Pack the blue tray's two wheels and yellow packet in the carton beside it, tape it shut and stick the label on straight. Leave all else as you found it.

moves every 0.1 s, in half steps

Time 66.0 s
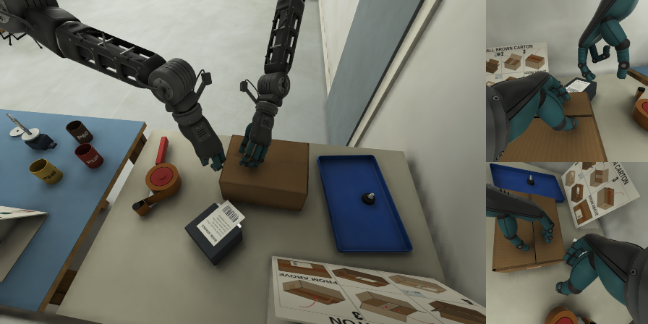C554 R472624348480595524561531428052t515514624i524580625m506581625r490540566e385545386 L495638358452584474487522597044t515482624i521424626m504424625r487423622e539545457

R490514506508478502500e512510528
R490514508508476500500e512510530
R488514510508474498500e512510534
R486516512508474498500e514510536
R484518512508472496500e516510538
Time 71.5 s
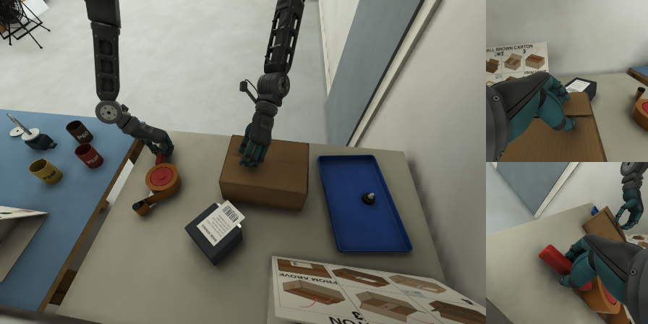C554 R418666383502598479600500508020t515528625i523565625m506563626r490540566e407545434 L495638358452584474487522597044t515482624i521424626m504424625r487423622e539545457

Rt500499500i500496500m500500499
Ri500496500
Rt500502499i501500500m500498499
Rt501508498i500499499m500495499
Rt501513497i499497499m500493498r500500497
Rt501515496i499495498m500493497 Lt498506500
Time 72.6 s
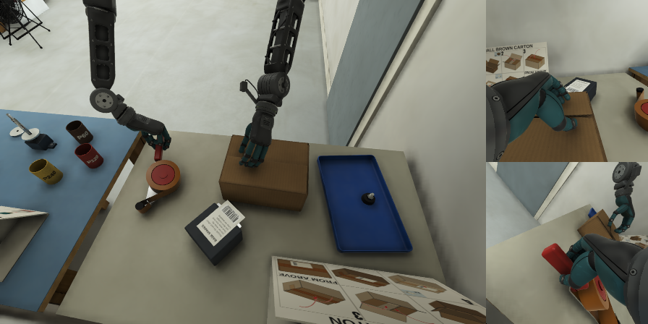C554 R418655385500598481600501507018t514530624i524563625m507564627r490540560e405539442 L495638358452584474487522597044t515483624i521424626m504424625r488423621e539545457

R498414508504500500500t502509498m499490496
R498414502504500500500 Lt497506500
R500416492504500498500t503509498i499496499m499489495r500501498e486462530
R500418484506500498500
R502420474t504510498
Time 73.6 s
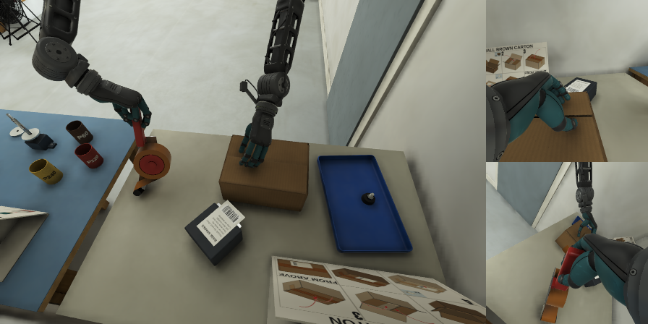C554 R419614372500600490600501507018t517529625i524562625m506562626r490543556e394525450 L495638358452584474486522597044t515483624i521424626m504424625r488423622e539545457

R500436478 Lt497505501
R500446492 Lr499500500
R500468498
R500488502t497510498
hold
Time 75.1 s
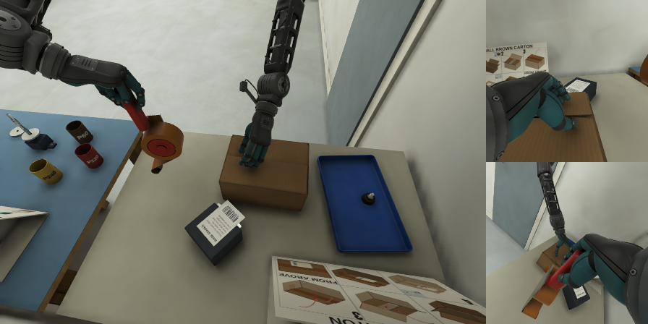C554 R433586357519598507598480509016t517530624i523562625m507561625r490543556e385530436 L495638358452584474487522597044t515482624i521424626m504424625r487423622e539545457

R575448439518496482500e497558408 Lt498506500
R581454441516496486500e509556408
R585458445514498490500 L502512508
R589462447512498494500
R591466449510498500500
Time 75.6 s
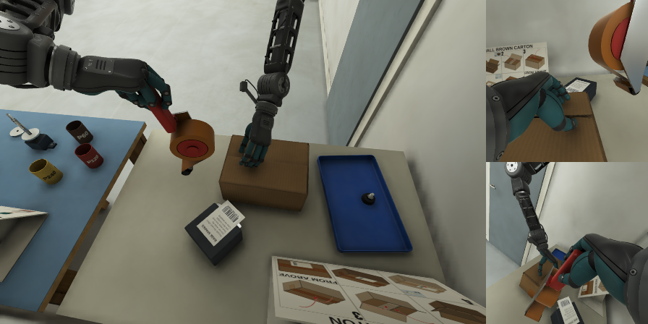C554 R454576344527594520595471509016t516530624i523561625m507561625r490543556e386544411 L495638358452584474487522597044t515483624i521424626m504424625r487423622e539545457

R595466451508500504500
R597468453506500506500e551540409
R599472455504500510500e561536409
R601472457504502512500e567528407
R601472459502504516500e571518407
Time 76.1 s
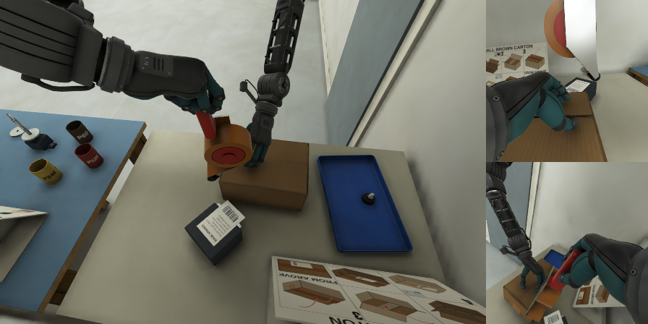C554 R482568331517595526598481507016t516530624i523561625m507561625r490543556e400553386 L495638358451584474487522597044t515483624i521424626m504424625r487423622e539545457

R601472461502504518500e577510407
R601470461502508520500e583502411 Lt498505501
R604466465502512522500e587496417
R606468481498516520500e573488423 Lr500501500
R606476499494516514500e545478429 L500510506
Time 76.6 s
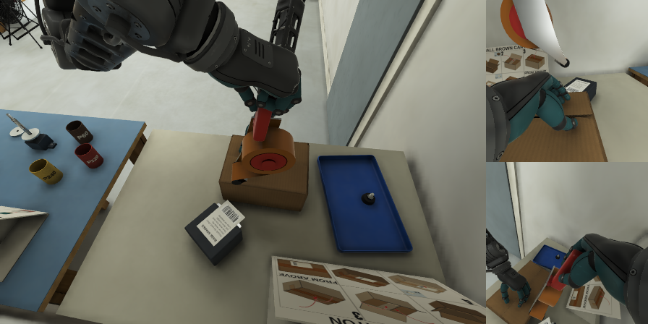C554 R509561323501597526600500497016t516530625i523561625m507561625r490543556e422553363 L495638358451584474487522597044t516482625i521424626m504424625r488423622e539545457

R604488517492516508500e523472436
R604498531492514502500e517470442 Lt497506500
R603506539490510498500e519470448
R601512541488508494500e532480466
R599516543488506492500t501539481i498483493m498478487e550496491 Lr499501500
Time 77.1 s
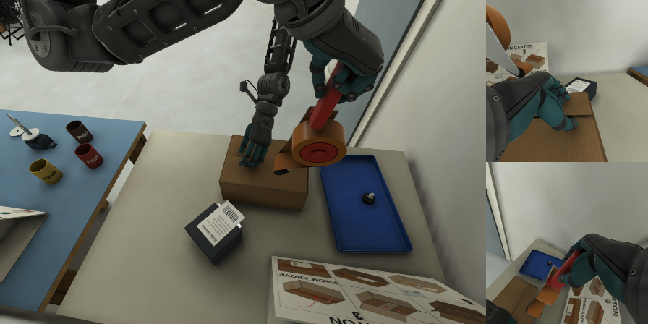C554 R537562331502599516599501487016t516530625i523561625m507561625r490543556e429546348 L495638357452584474487522597044t515483624i521424626m504424625r488423621e539545457

R599520547490504492500 L500510508t497505500
R597524545490504492500
R595532543488504492500
R589542543488504492500e554502517
R581552541490504492500e540486493
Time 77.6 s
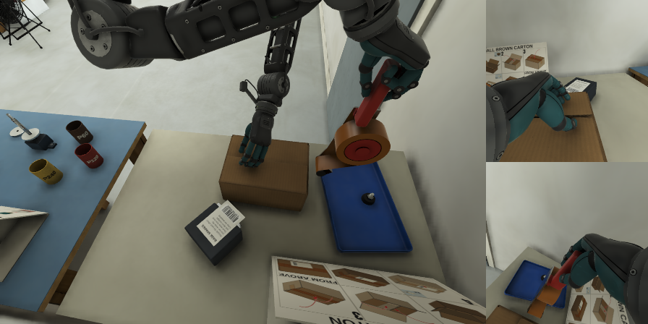C554 R560570341507600507599495484016t515530624i523561625m505561625r490543556e446547352 L495638358452584474487522597044t515483624i521424626m504424625r487423621e539545457

R560558529492502494500e526480480
R536558518e514482480
R516544508498500496500e502492488
R504520504e496498494
Lr500501501
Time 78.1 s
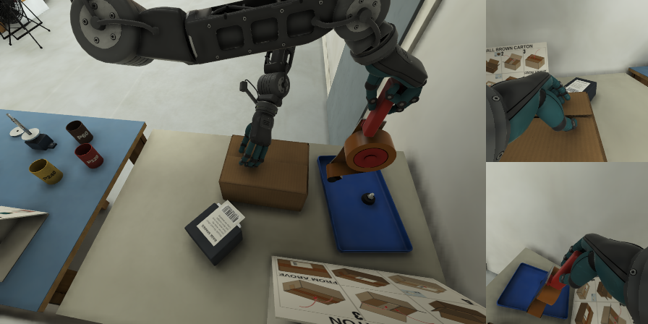C554 R569582346510599503598491483016t515530624i523561625m505561625r490543556e450543348 L495638358452584474487522597044t515483624i521424626m504424625r487423621e539545457

hold
hold
hold
R498520510e496496496
R494542518e492496492 Lt497505500r500501500
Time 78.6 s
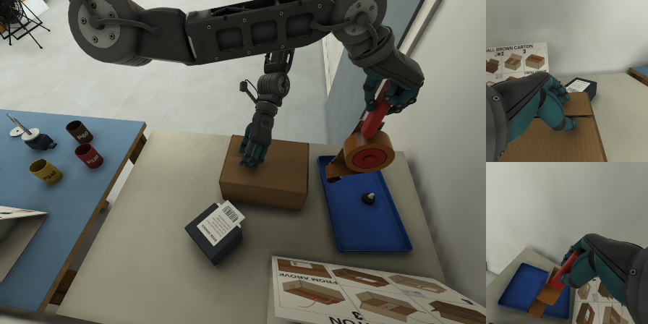C554 R569585347510599503598491483016t514530624i523561625m505561625r490543556e450543347 L495638358452584474486522597044t515483624i521424626m504424625r487423622e539545457

R478564520502500504500e484504500
R466568518502498510500e482510508
R456546515504498520500e490502500 Lr500501499
R456518511504500530500
R468498504504500534500 Lt497505500
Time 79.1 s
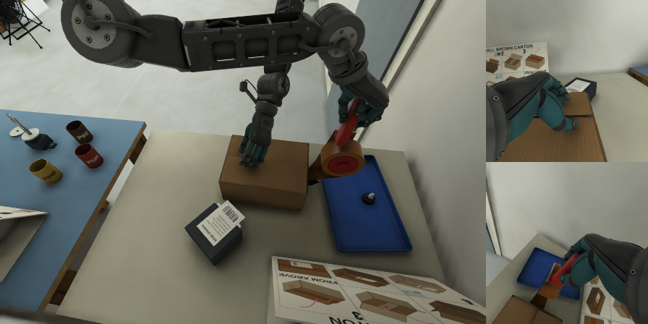C554 R559597351493600506598507484015t514529625i523560625m505560624r490543555e447543347 L495638358452584474487522597044t515483624i521424626m504424625r488423621e539545457

R482496504506500534500
R490496500504500528500i498486495 Lr500501500
R492498502504500522500
R490500502502500516500 L500512508t497504501
R492502500502500512500
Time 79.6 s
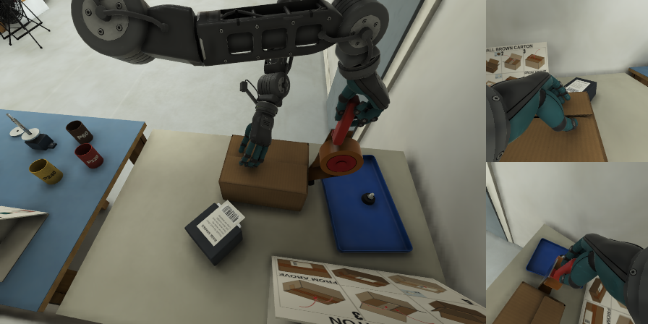C554 R557596351479597509596522484016t514530625i524561625m505561624r490543555e453540346 L495638358451584474487522597044t516483624i521424626m504424625r488423621e539545456

Lr500501501
L500510506t496504500
hold
R492500500 Lr499501500
R492492500e514488490
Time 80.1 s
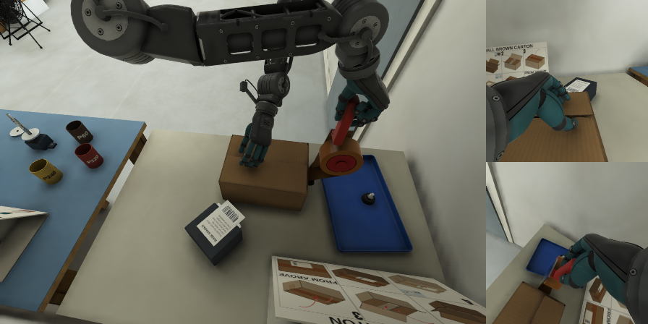C554 R557596351479597509596522485016t514530625i524561625m505562624r490543555e453540345 L495638358452584474487522597044t516483624i521424626m504424625r488423622e539545457

R494480500e514478480
R494470500t504539481i497484494e516470472
R490466500500500508500e508476476 Lt495504500
R472476504500502500500e474494484
R452486507498502488500e436510491 Lr499500500
